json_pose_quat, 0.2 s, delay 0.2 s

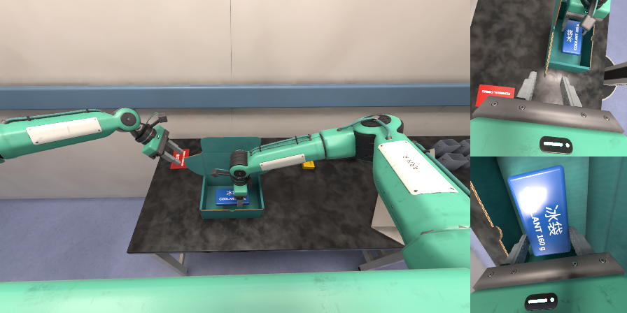R 492 -29 65, -2 -1 -100, 100 1 -2, 75. L 576 204 225, 0 -58 -82, -100 0 1, 45. Base. Head -1 49. Camera 134 -1 726, 66 -2 -75, -3 -100 0
{"right": {"position": [0.492, -0.029, 0.065], "rotation": [0.003, -0.702, -0.712, 0.007], "gripper": 0.075}, "left": {"position": [0.576, 0.204, 0.225], "rotation": [0.216, 0.675, -0.673, 0.213], "gripper": 0.045}, "base": [0.000, 0.000, 0.000], "head": [-0.026, 0.851]}

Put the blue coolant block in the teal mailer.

{"right": {"position": [0.493, -0.029, 0.022], "rotation": [0.003, -0.702, -0.712, 0.005], "gripper": 0.065}}
